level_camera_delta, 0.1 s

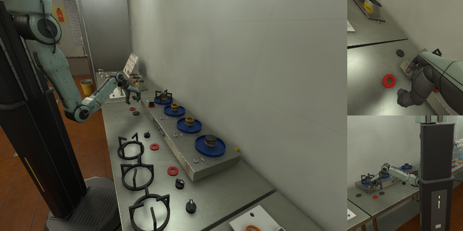R -299 526 1145, 0 100 -1, 68 0 73, 38, tips 20 17 139, 20 95 140, 8 52 89, -13 49 80. Base. Camera 603, 2 48 88, 100 -4 0

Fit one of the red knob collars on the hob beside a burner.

R488517514501496500500t500500499m500501500r500500500 B500500500
